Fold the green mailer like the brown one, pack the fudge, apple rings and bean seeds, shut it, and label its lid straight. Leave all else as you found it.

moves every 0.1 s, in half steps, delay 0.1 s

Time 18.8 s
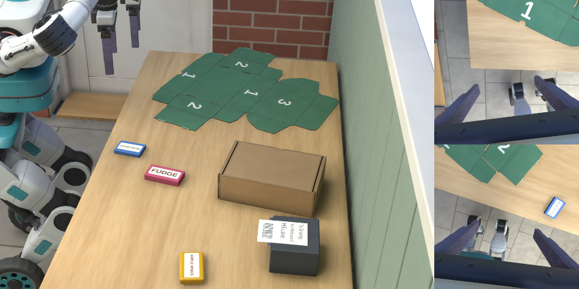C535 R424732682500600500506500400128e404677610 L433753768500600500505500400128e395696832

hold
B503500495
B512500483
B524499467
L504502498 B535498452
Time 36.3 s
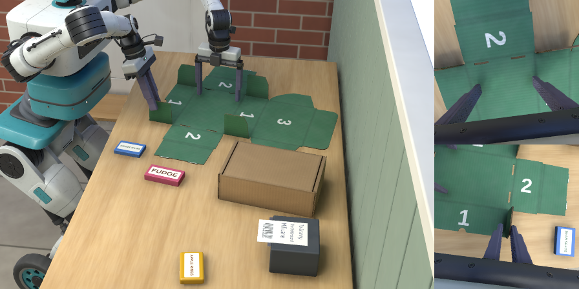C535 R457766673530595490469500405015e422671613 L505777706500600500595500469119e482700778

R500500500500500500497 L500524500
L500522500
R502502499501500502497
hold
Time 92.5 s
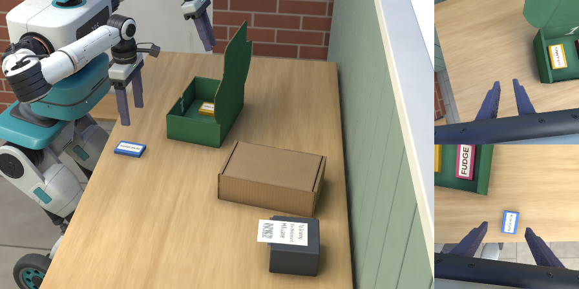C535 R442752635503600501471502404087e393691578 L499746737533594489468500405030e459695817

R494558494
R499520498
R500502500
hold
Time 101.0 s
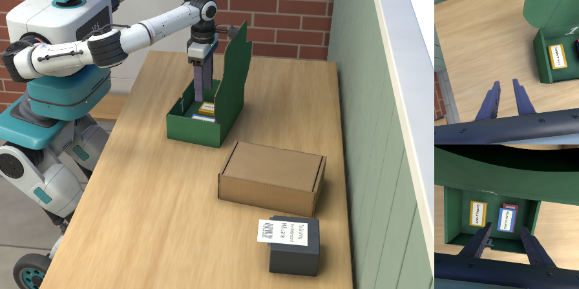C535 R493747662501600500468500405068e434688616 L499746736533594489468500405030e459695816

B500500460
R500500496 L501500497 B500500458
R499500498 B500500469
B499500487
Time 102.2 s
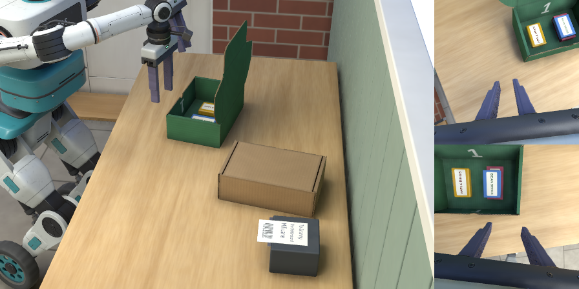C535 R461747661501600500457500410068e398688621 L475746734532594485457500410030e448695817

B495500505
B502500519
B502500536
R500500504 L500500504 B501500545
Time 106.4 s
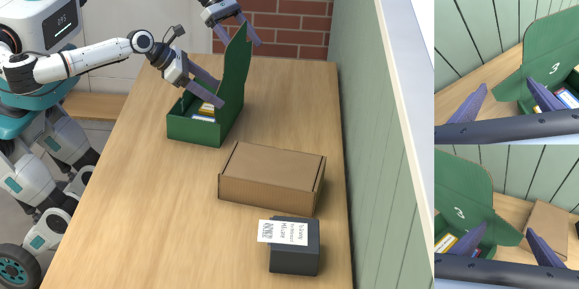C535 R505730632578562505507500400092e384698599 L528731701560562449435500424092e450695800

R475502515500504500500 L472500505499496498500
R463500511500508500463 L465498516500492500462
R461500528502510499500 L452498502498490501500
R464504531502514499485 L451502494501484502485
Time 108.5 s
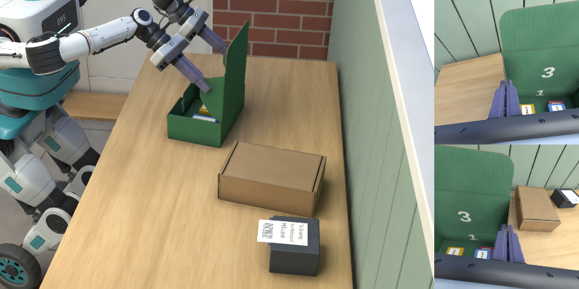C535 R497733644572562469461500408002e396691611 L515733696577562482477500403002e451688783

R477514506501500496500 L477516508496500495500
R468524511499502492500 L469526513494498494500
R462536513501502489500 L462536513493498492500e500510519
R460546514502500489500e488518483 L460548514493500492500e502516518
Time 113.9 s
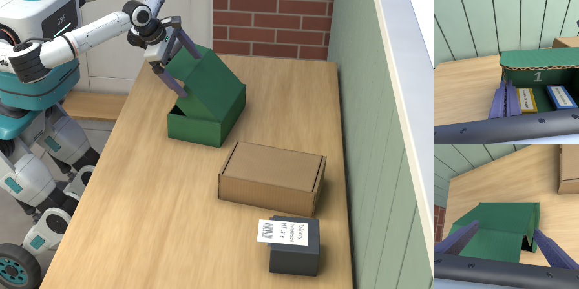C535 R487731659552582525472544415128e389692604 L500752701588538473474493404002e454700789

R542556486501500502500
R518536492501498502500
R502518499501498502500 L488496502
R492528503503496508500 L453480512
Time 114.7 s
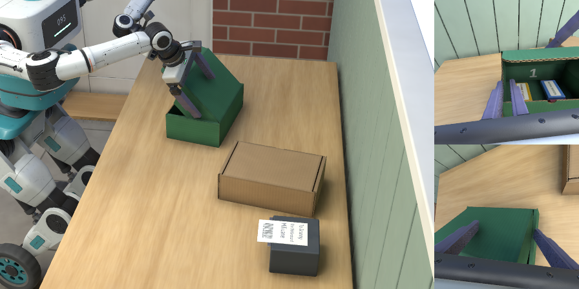C535 R494746657545584529471545415128e396701608 L488748704588539473474493404016e453697789

R494532502501496508500 L416478459512508504526e494456422
R498536501502498506500 L432480443520512504500e487450413
R496544501 L450478441526514502529
R496546501 L471480447529516498500
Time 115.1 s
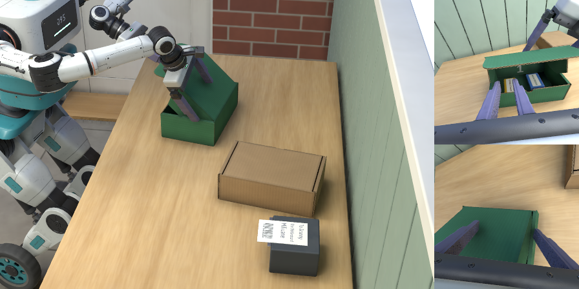C535 R493750657540586532471544415127e397702609 L467740698585544472468501405039e452688775

R496544501501498504500 L486480454530516496504
L494480458532516493500
L498482463528516495500
L501490478
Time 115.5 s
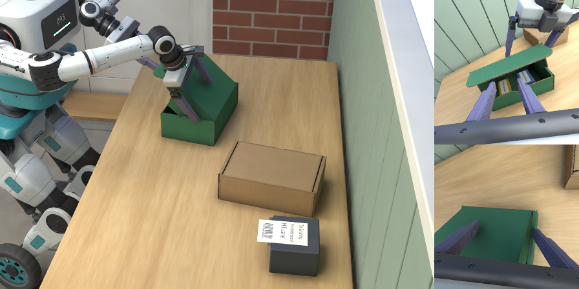C535 R492750657540587530472543414126e397702609 L462736687584547473458524413050e448681764

hold
L504500499500500500500
hold
L509504497
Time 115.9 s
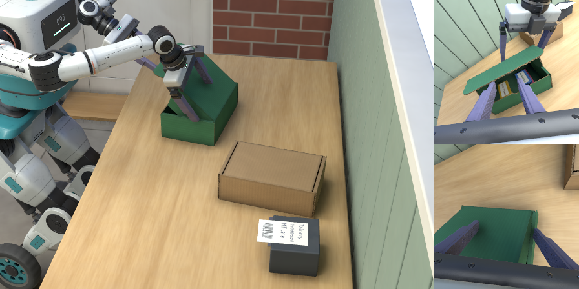C535 R492750657540587530472543414126e397702609 L462734685583548472455530416050e447679763

L521512493
L528524490499500496500
L525546492495500485500
L515560495492500475500e498522450
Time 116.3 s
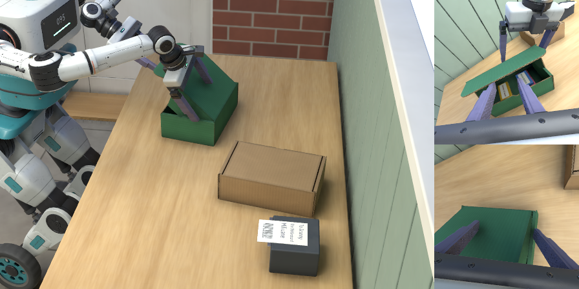C535 R492750657540587530472543414126e397702609 L465736684584547472455530416050e447681763

L503560497491500474500e480504429
L503550497493500475500e471496423
L516538492495500480500e475496439
L530528490496500489500e482500462
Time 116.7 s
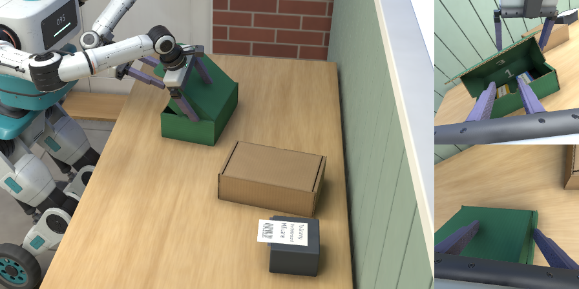C535 R492750657540587530472543414126e397702609 L466748683591528470461533414050e444683749

L535522490e493500486
L535516490497498503500
L531506487488496515500
L528502490481494526500
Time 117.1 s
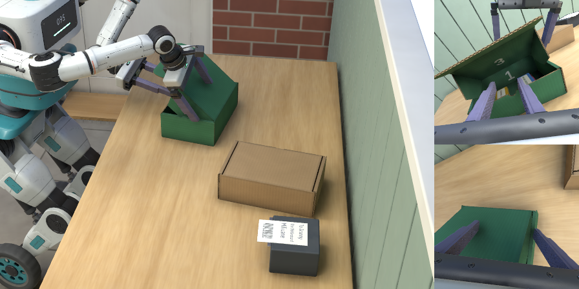C535 R492750657540587530472543414126e397702609 L473753681593522469463532413050e442684744

L526498491480492528500
L523498492481492526500
L519500493483492525500
L515502495486492522500
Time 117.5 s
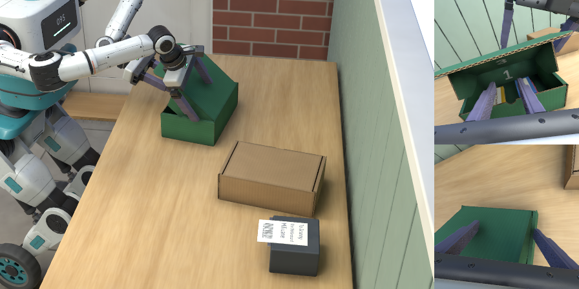C535 R492750657540587530472543414126e397702609 L478752680589535471464512407050e446683753

L509502495494496513500
hold
hold
hold
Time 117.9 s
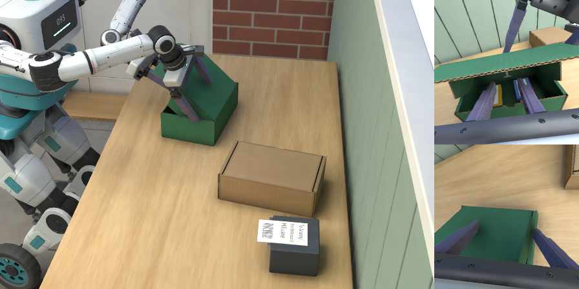C535 R492750657540587530472543414126e397702609 L480752679586542471467503406050e447683757

hold
L504504499
L506506498
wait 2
L496502499
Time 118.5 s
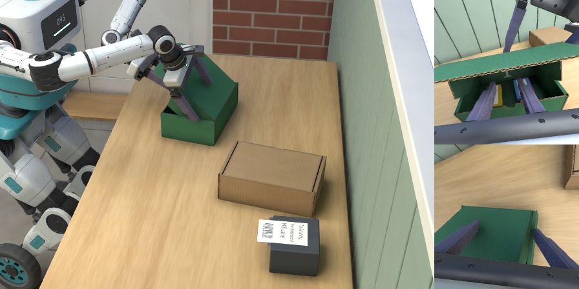C535 R492750657540587530472543414126e397702609 L480752679586542471467503406050e447684757

L465486510
L435470520
R496542501506494504500 L420462526
R492542503506490504500 L420462526
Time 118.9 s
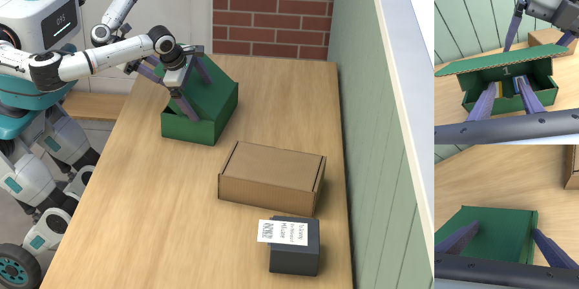C535 R492750657540587530472543414126e397702609 L470747682586542471467503406050e446681757

R491542503505486502500 L428460525506502500500
R491542503505484502500 L441462520513504500500
R491542503506484504500 L472470510521508499500
R492542503504486505500 L497478499529512498500
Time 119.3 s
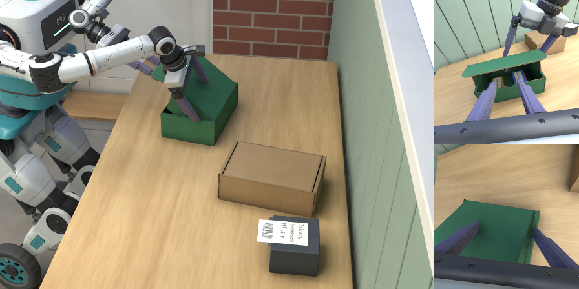C535 R491750658537587533480542412126e397703609 L456739687586543471465507407050e441673756

R492542503504490505500 L513482494531512498500
R494542502506492504500 L514484493529512498500
L511490496519508500500
L506498498
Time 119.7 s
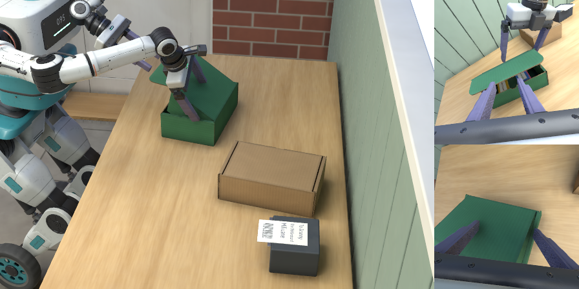C535 R490751658534587536486542410126e398704610 L456734687584547473457528414050e439668759

hold
hold
L523510492
L538518487499500498500
L533540491496498489500
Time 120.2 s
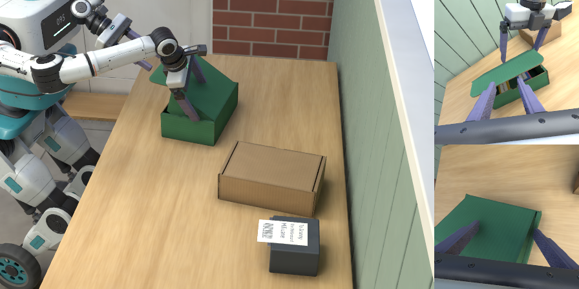C535 R490751658534587536486542410126e398704610 L458734686584548473456530415050e439668760

L519558493492500477500
L515566495492500471500
L509560497491500474500
L514548493493500479500
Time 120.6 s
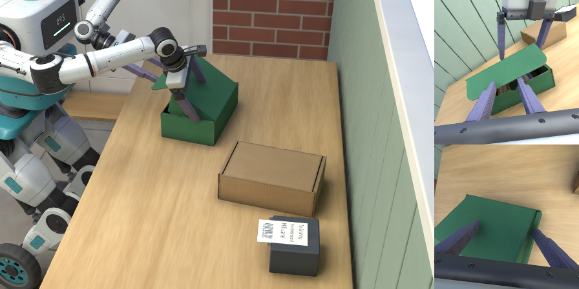C535 R490750658534587536486543411126e398704609 L462745685590534472461533414050e440675749

L528534490495500485500
L537524489
L540516488498500501500
L540506488489496512500
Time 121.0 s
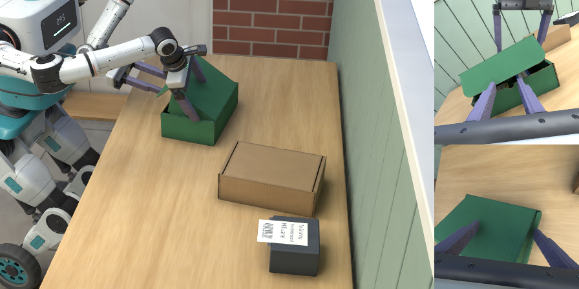C535 R490750658534587536486543411127e398704610 L465753684593522471465533413050e439683739

L538496489482494521500
L532494489479492524500
L530490490479490524500
L525496492481492526500
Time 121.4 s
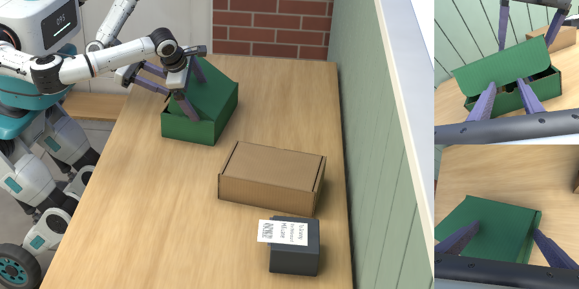C535 R490750658534587536486543411127e398704609 L471753682591531472465519408050e443683747

L523496494483492523500
L515500495491494516500
hold
hold
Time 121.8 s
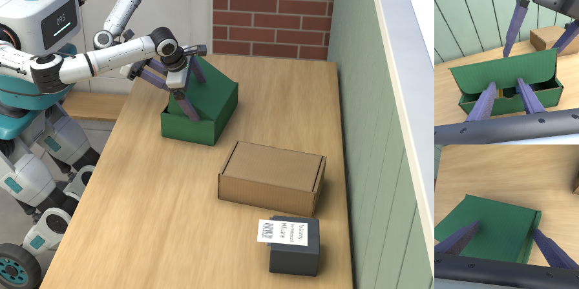C535 R490750658534587536486542410126e398704610 L475752681587541473468504405050e446682754

hold
R497546503496498506500
R498552505486498507500
R498554507484500508500e515496518
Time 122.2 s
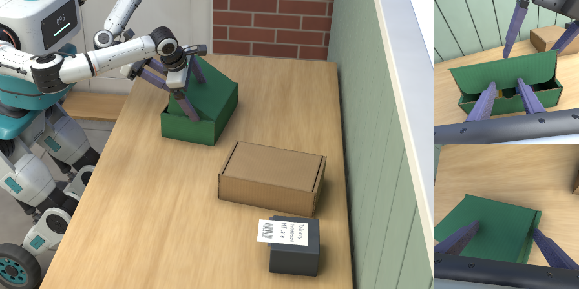C535 R490751658534588533486540409126e398703610 L475752681587542473469504405050e446682754

R498552505487500506500 L504502499
R498550505490500508500 L494500502498498507500
R498550505490500508500 L480498505496498514500
R498550505488500508500 L467494509500498517500
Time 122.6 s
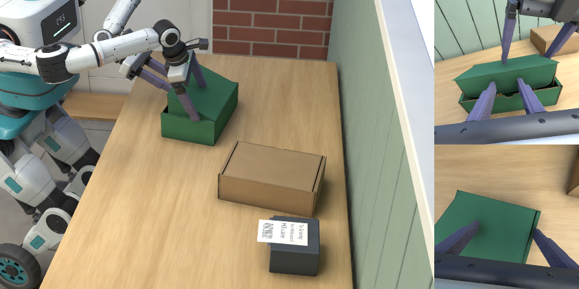C535 R490753659532593520485526405127e401699615 L473752681586544474469503405050e446682755

R498552505484500508500 L454494514504500518500
R499550504484502508500 L443490518505500515500
R499548504486502507500 L443486518505500513500
R499544503487502506500 L465492510503500509500
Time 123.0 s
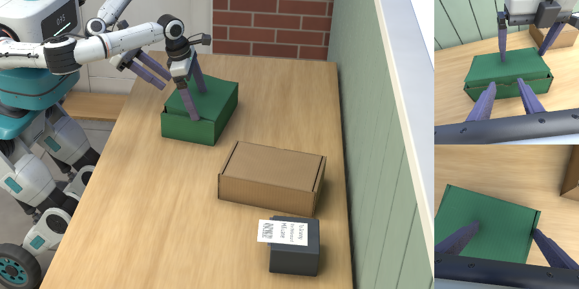C535 R490756660529596505485509402127e405696622 L463750685580554475470500405050e445679758

R499542503489502506500 L490500501
R499536503494502506500
R499534503495500504500
R498534501493500505500
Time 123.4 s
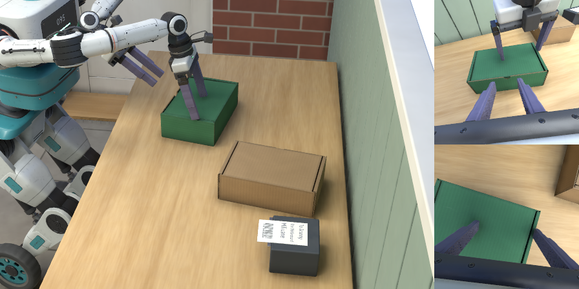C535 R490757660527596494485498401127e408695627 L458749686578557475470500405050e444677758

R498534501 L504502501
hold
hold
hold
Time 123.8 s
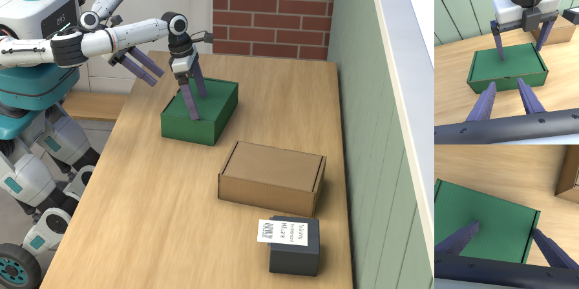C535 R490757660527596494485498401127e408695627 L458749686578557475470500405050e444677758

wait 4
R499510503 L504458501
R499486503 L511420502499500504492
R499458503 L533434510499502515500
R500438494497502499494 L559470518499504528483
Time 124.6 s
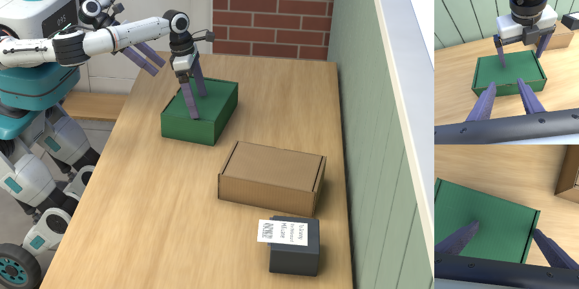C535 R490755661524597492485496401128e408694628 L460738686577559475470499405050e443673763

R490460459504510492500 L573496521499504534500
R481492420512520485487 L575506521500504536492
R477506402517524481500 L572508519502506535500
R476506405518524483480e428510408 L573508521499506534492
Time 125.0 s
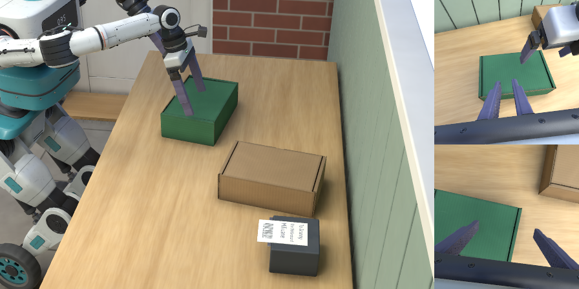C535 R487749649531595495475503403120e402691620 L476736691558577473468491406025e447678782

R477506409518524483500 L574508523499504534500
R477506409517526481494 L571506522499504534492
R477508409518526483500 L570506520499506534500
R478506410518524483494 L573506521501506534492
